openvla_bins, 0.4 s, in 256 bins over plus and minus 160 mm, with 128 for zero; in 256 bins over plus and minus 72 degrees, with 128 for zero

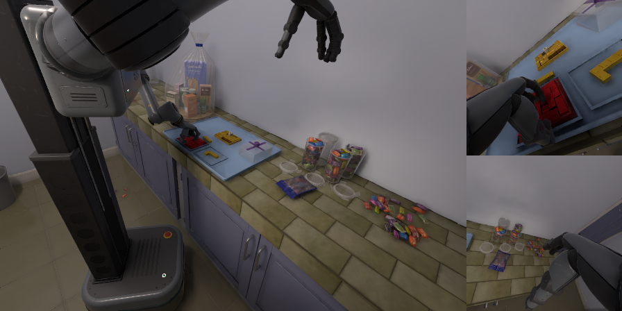R 165 -241 496, -7 84 54, 98 -4 19, 96, tips 17 -11 123, 29 104 124, 6 105 125, -18 105 121. L -235 -74 1130, -10 84 54, -62 37 -69, 22, tips 17 -20 108, 26 -73 109, 6 -44 73, -13 -40 65. Base. Camera 1345, 8 -84 -54

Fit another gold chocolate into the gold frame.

128 128 128 128 128 128 255 128 128 128 128 128 128 128 128 128 128 128 128 143 117 110 128 127 127 56 128 127 128 128 129 128 128 128 129 128 128 129 128 128 128
